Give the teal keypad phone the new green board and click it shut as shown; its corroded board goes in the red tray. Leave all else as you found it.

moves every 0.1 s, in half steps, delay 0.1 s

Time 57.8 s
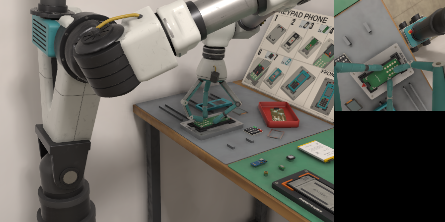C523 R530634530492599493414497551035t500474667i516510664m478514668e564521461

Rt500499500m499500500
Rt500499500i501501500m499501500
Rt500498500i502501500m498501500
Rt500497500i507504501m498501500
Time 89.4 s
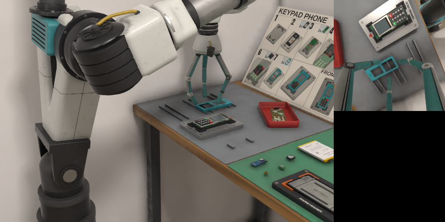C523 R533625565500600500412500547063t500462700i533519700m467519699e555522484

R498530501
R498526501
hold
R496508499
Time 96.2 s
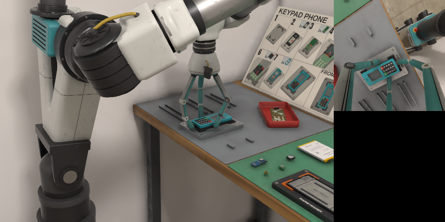C523 R528628528501600501411500545062t500463700i532519699m468519699e562514456

R498490500
R498482500
R501472502
R504468507
R519472517500502500500
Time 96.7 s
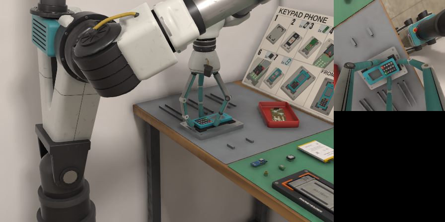C523 R528626528501600501411500545062t500463700i532519699m468519699e562514455

R527478523498504501500
R524486520
hold
hold
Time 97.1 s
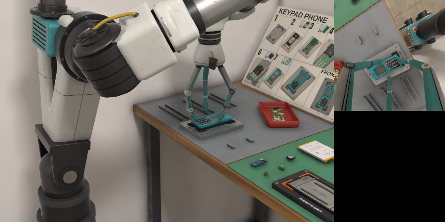C523 R532622531500600500412500547062t500463700i532519699m468519699e562513455

R500496502
hold
hold
Rt500506502i498499501m502499502
Rt500533505i492497507m508495506
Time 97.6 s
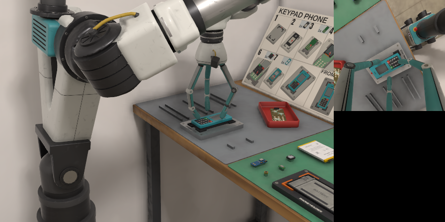C523 R532622531500600500412500547062t500463700i532519699m468519699e562514455

Rt500567499i477492512m520487512
Rt500589482i469488510m528483510
Rt500577469i473489504m524485505
Rt500544475m517490500
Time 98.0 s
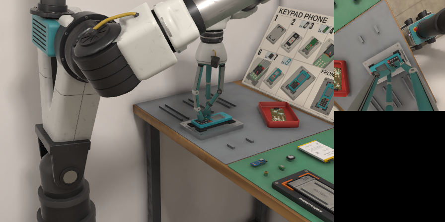C523 R532621531500600501412500547035t500534699i513513712m482509712e562513455

Rt500513491i493497500m513492498
Rt500496503i496498499m505497499
Rt500478514i497497490m509495488
Rt500454521i504498466m504499465
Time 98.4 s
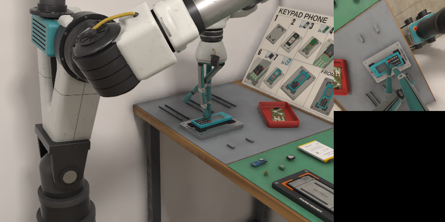C523 R532621532500600501412499547047t500574678i500507713m491504714e562513455

Rt500440518i511502442m497505443
Rt500455508i512501451m488512448
Rt500475503i509503469
Rt500490501i502503488m499505488
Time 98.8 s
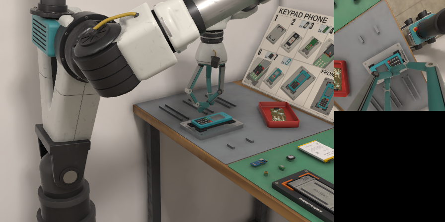C523 R533622531500600500412500547014t500519696i510505660m489502659e562514455

Rt500493501i503502494m498502497
Rt500493501
R500502502
R505508505
